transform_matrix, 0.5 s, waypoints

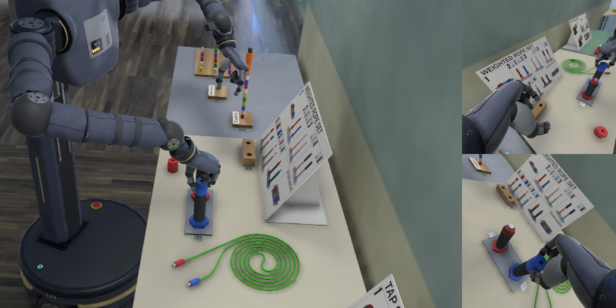R 558 -209 150, -1 0 -100, 69 73 0, 16, tips 15 25 124, 15 68 125, 7 45 63, -10 42 56, -22 42 51. L 482 182 243, -8 -47 -88, -98 17 -1, 32, tips 14 -14 124, 15 -79 126, 6 -43 74, -10 -40 66, -22 -39 60. Base. Camera 929 -1209 1024, -23 78 -58, 93 34 9
right matrix: -0.726 0.687 -0.006 0.558 0.687 0.726 0.000 -0.209 0.005 -0.004 -1.000 0.150; gripper: 0.016; thumb: 0.015 0.025 0.124; index: 0.015 0.068 0.125; middle: 0.007 0.045 0.063; ring: -0.010 0.042 0.056; little: -0.022 0.042 0.051
left matrix: -0.155 -0.985 -0.077 0.482 -0.868 0.173 -0.466 0.182 0.473 -0.005 -0.881 0.243; gripper: 0.032; thumb: 0.014 -0.014 0.124; index: 0.015 -0.079 0.126; middle: 0.006 -0.043 0.074; ring: -0.010 -0.040 0.066; little: -0.022 -0.039 0.060
base: 0.000 0.000 0.000

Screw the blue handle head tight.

right matrix: -0.211 0.978 -0.001 0.557 0.978 0.211 0.001 -0.209 0.001 -0.001 -1.000 0.150; gripper: 0.001; thumb: 0.017 0.043 0.119; index: 0.018 0.048 0.119; ring: -0.011 0.042 0.056; little: -0.021 0.042 0.051
left matrix: -0.154 -0.985 -0.077 0.482 -0.868 0.172 -0.466 0.181 0.472 -0.005 -0.882 0.243; thumb: 0.015 -0.014 0.124; ring: -0.010 -0.041 0.066; little: -0.021 -0.039 0.060
